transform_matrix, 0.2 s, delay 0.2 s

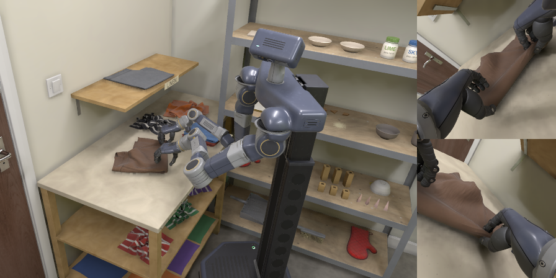R 459 -389 835, 25 0 -97, 97 -3 25, 4, tips 15 32 125, 22 51 126, 8 52 126, -12 47 121, -28 49 109. L 449 -201 853, 21 -7 -98, -92 33 -22, 46, tips 15 -17 124, 21 -77 125, 4 -77 125, -13 -78 122, -27 -80 109. Base. Camera 446 1246 1837, -12 -85 -50, -99 10 7
right matrix: 0.033 0.969 0.246 0.459 0.999 -0.033 -0.003 -0.389 0.005 0.246 -0.969 0.835; gripper: 0.004; thumb: 0.015 0.032 0.125; index: 0.022 0.051 0.126; middle: 0.008 0.052 0.126; ring: -0.012 0.047 0.121; little: -0.028 0.049 0.109
left matrix: -0.332 -0.921 0.205 0.449 -0.943 0.325 -0.069 -0.201 -0.003 -0.216 -0.976 0.853; gripper: 0.046; thumb: 0.015 -0.017 0.124; index: 0.021 -0.077 0.125; middle: 0.004 -0.077 0.125; ring: -0.013 -0.078 0.122; little: -0.027 -0.080 0.109
base: 0.000 0.000 0.000

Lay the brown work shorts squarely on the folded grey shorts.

right matrix: -0.026 0.969 0.245 0.459 1.000 0.024 0.013 -0.388 0.006 0.245 -0.970 0.834; gripper: 0.000; thumb: 0.020 0.073 0.105; index: 0.018 0.028 0.114; middle: 0.005 0.038 0.119; ring: -0.011 0.043 0.119; little: -0.027 0.049 0.109
left matrix: -0.313 -0.927 0.206 0.452 -0.950 0.307 -0.064 -0.204 -0.004 -0.216 -0.976 0.833; thumb: 0.015 -0.016 0.124; middle: 0.003 -0.078 0.125
